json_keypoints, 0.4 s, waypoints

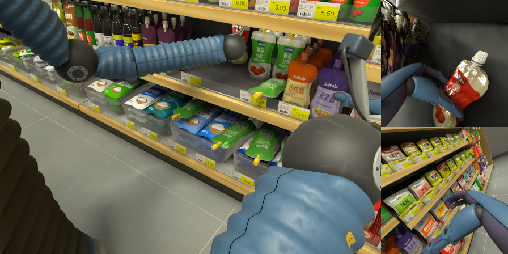R 797 -17 657, 45 86 -26, 89 -46 0, 116, tips 15 -27 139, 23 111 142, 6 111 142, -11 111 137. L 787 753 486, 64 65 -41, 70 -71 -4, 41, tips 15 9 142, 23 -47 142, 7 -47 142, -11 -48 139. Camera 468 -317 866, 10 81 -58, 99 -13 -2
{"right": {"points": [743.9, -120.2, 687.8, 737.1, 14.2, 657.2, 857.8, -48.9, 656.8], "thumb": [15.0, -27.0, 138.7], "index": [23.0, 110.7, 142.2], "middle": [6.1, 111.0, 142.1], "ring": [-10.5, 111.5, 137.5]}, "left": {"points": [710.0, 674.9, 535.0, 807.9, 731.7, 484.9, 765.1, 775.1, 487.6], "thumb": [15.1, 9.0, 142.1], "index": [22.7, -47.3, 142.4], "middle": [6.5, -46.7, 142.5], "ring": [-11.1, -48.4, 139.0]}}

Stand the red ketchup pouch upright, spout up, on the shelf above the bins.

{"right": {"points": [743.8, -120.5, 687.7, 737.1, 13.9, 657.2, 857.8, -49.1, 656.9]}, "left": {"points": [595.8, 567.8, 536.9, 702.7, 607.7, 493.0, 679.2, 647.4, 496.4], "thumb": [15.2, -2.7, 145.1], "index": [21.6, -40.6, 139.9], "middle": [6.2, -43.4, 140.7], "ring": [-10.6, -44.0, 137.1]}}
